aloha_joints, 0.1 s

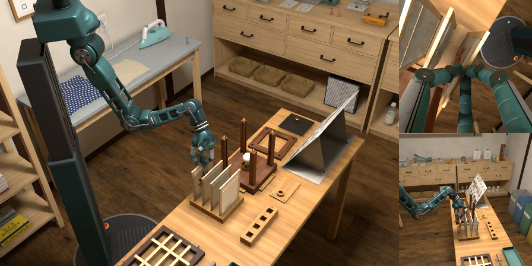R joints 21 15 98 -28 -82 -157, 440 -220 200, -16 -13 -98, -62 78 0, 2, tips 0 -13 152, 6 4 152, -6 4 151. Torso joints 841. Base. Camera 201 -1474 1407, 14 76 -63, 97 -23 -5
[0.362, 0.267, 1.706, -0.493, -1.431, -2.747, 0.01, 0.000, -0.013, 0.152, 0.006, 0.004, 0.152, -0.006, 0.004, 0.151, 0.841, 0.000, 0.000, 0.000]

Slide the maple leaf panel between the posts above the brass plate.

[0.362, 0.284, 1.759, -0.489, -1.493, -2.780, 0.00, 0.000, -0.003, 0.146, -0.006, -0.004, 0.144, 0.004, -0.002, 0.145, 0.841, 0.000, 0.000, 0.000]
